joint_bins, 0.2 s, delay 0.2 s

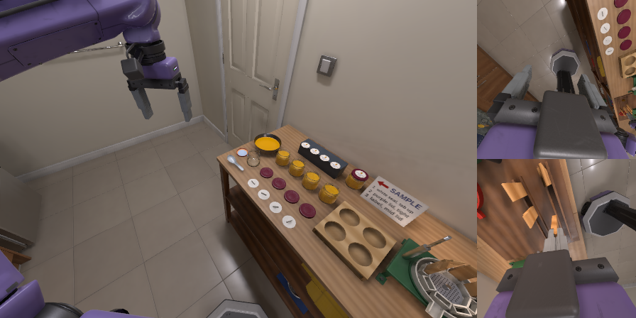R joints 147 46 -101 111 76 -56 15, -49 -632 141, -1 -1 -100, -51 86 0, 5. L joints 151 34 49 82 -1 -122 75, 493 227 483, 0 0 -100, 0 -100 0, 94. Torso joints 810. Base. Camera 130 8 709, 70 8 -71, 11 -99 0

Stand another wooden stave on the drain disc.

114 98 145 139 132 120 197 0 128 128 128 128 128 128 128 255 128 128 128 128
